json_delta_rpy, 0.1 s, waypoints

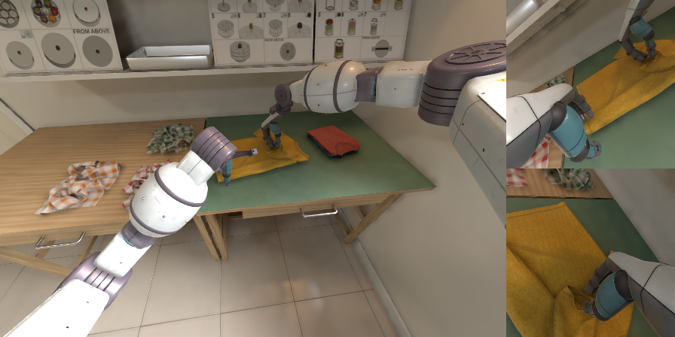R 872 -213 812, -33 -20 -92, 77 51 -38, 15, tips 21 40 154, 29 76 154, 6 76 155. L 681 30 840, 0 -1 -100, -99 -17 0, 52, tips 21 -22 153, 30 -94 154, 6 -94 155. Base. Head -9 46. Camera 236 -12 1321, 69 -10 -72, -15 -99 0

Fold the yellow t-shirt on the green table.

{"right": {"grip": 0.25, "thumb": {"thumb_x": 0.1, "thumb_y": -7.8, "thumb_z": -0.1}, "index": {"index_x": 0.1, "index_y": 7.6, "index_z": 0.0}, "middle": {"middle_x": 0.0, "middle_y": 7.9, "middle_z": -0.1}}, "left": {"position": {"x": -0.1, "y": 0.9, "z": 0.0}, "rotation": {"roll": 0.1, "pitch": 0.4, "yaw": 0.0}, "thumb": {"thumb_x": 0.1, "thumb_y": 0.3, "thumb_z": 0.0}, "index": {"index_x": 0.0, "index_y": -0.1, "index_z": 0.0}, "middle": {"middle_x": 0.0, "middle_y": -0.1, "middle_z": -0.1}}, "base": {"forward": 0.7, "left": -0.1, "turn_left": 0.0}, "head": {"pan": -0.1, "tilt": 0.0}}
